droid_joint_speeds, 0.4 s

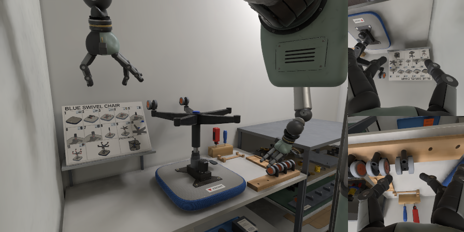R joints 43 80 -140 107 30 -33 18, 175 -492 118, 34 -14 -93, 41 91 1, 60, tips 0 -40 145, 23 103 129, 0 38 146, -23 102 129. L joints 136 65 -125 112 -68 18 11, 537 323 580, 28 -23 -93, 60 80 -2, 86, tips 0 52 145, 23 -103 129, 0 -51 147, -23 -103 129. Torso joints 847. Base. Camera -3 666 568, 61 -77 -17, -78 -62 -2

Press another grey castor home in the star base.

[-0.03, -0.03, 0.01, -0.02, 0.01, -0.02, 0.00, 0.52, 0.000, 0.000, 0.000, 0.000, 0.000, 0.000, 0.000, 0.000, 0.000, 0.000, 0.000, 0.000, 0.00, 0.00, 0.00, 0.00, 0.00, 0.00, 0.00, 0.32, 0.000, 0.000, 0.000, 0.000, 0.000, 0.000, 0.000, 0.000, 0.000, 0.000, 0.000, 0.000, 0.000, 0.000, 0.000, 0.000]
